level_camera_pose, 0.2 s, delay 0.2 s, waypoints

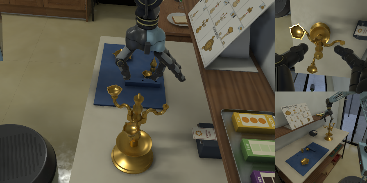R 55 550 731, 0 100 3, 100 0 7, 63, tips 0 -44 176, 30 122 160, 0 43 178, -30 124 157. Camera 906, 5 65 76, 100 -8 0
R514638433500600503600500507063t500500500i500500500m500500500r500500500

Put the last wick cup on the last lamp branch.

R517648457499600503600501500064t500499500i500504497r500500499
